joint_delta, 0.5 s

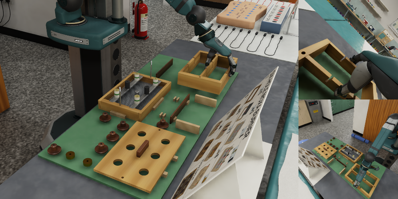R joints -91 49 76 18 0, 39 706 66, 0 0 -100, -1 100 0, 85, tips 15 -2 125, 24 101 126, 7 97 125. Torso joints 529. Base. Camera 1237 983 664, -76 -37 -53, -45 89 3

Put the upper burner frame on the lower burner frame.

R500337628537500485t501530500i499486503m500484499
